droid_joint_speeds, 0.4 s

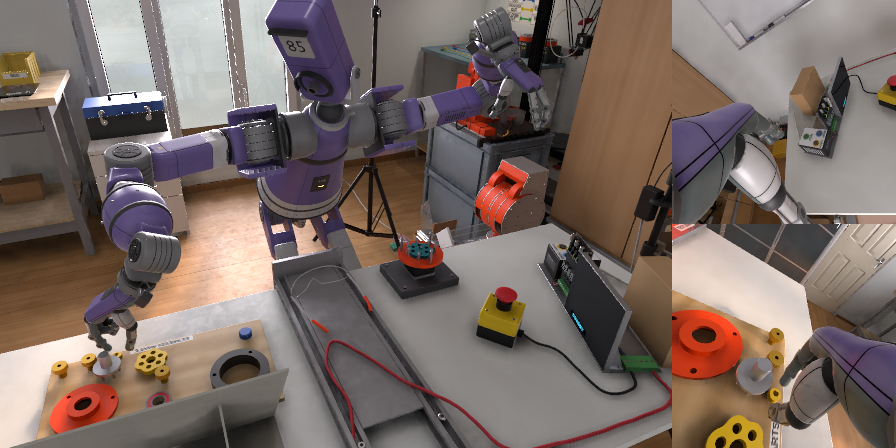R joints 142 79 -117 89 62 -99 120, 435 -583 44, 0 0 -100, -36 -93 0, 14, tips 15 26 125, 15 67 125, 6 43 74, -10 40 66. L joints 156 82 -65 119 90 -115 51, 380 372 335, 0 0 -100, -94 -34 0, 96, tips 15 12 123, 21 -106 124, 4 -106 125, -13 -107 122. Torso joints 293. Base. Camera 1212 -469 688, -79 35 -50, 41 91 -1

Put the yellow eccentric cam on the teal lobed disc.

[-0.07, -0.05, 0.00, -0.12, 0.06, 0.00, 0.11, 0.86, 0.000, 0.000, 0.000, 0.000, 0.000, 0.000, 0.000, 0.000, 0.000, 0.000, 0.000, 0.000, 0.00, 0.00, 0.00, 0.00, 0.00, 0.00, 0.00, 0.00, 0.000, 0.000, 0.000, 0.000, 0.000, 0.000, 0.000, 0.000, 0.000, 0.000, 0.000, 0.000, 0.000, 0.000, 0.000, 0.000]
